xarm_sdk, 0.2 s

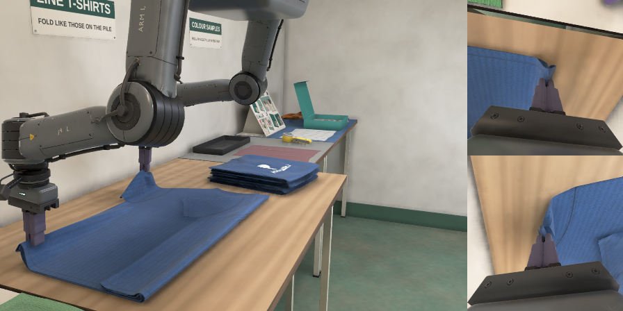R 457 -230 94, 7 3 -100, -93 -36 -8, 4. L 381 261 54, 7 0 -100, 100 0 7, 4. Base. Camera -364 853 423, 41 -89 -21, -91 -42 0
right.set_servo_cartesian([457.1, -229.6, 94.2, -175.5, -0.1, -68.7])
right.set_gripper_position(40)
left.set_servo_cartesian([381.2, 261.0, 54.4, 176.0, -0.1, 90.0])
left.set_gripper_position(38)
base.move(0.0, 0.0, 0.0)

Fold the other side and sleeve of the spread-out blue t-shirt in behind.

right.set_servo_cartesian([440.6, -230.6, 110.2, -174.0, 0.0, -71.2])
right.set_gripper_position(25)
left.set_servo_cartesian([376.4, 261.1, 60.3, 174.4, -0.3, 90.0])
left.set_gripper_position(14)
